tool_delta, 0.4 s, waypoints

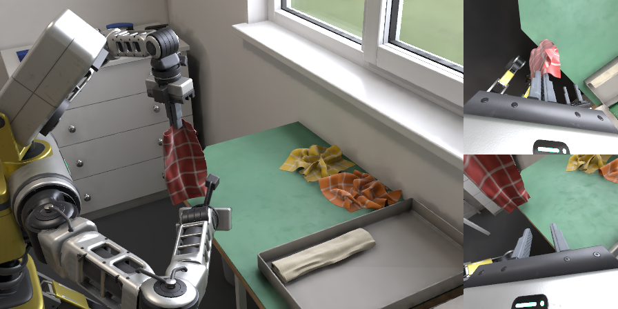R -86 770 1042, 7 53 84, 100 0 -8, 38. L -171 613 1219, 5 100 2, 84 -3 -55, 3. Base. Camera 875, -3 50 86, 100 5 0

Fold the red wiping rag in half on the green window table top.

R500500500 L481491501500500466497 B500500500
